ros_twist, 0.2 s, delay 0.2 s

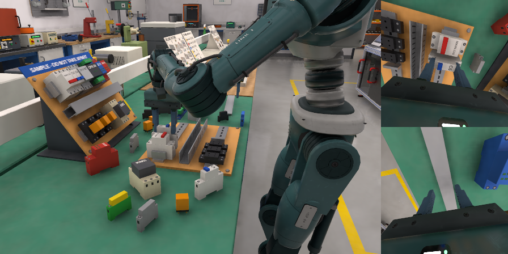R 279 -512 43, -1 0 -100, 100 3 -1, 49. L 431 74 84, 0 2 -100, 100 -1 0, 44. Base. Camera 171 865 420, 21 -91 -37, -98 -22 0

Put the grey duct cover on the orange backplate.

right_twist: {linear: {x: 0.000, y: 0.000, z: 0.000}, angular: {x: 0.00, y: 0.00, z: 0.00}}
right_gripper: {position: 0.049}
left_twist: {linear: {x: 0.000, y: 0.000, z: 0.000}, angular: {x: 0.00, y: 0.00, z: 0.00}}
left_gripper: {position: 0.035}
cmd_vel: {linear: {x: 0.000, y: 0.000}, angular: {z: 0.00}}
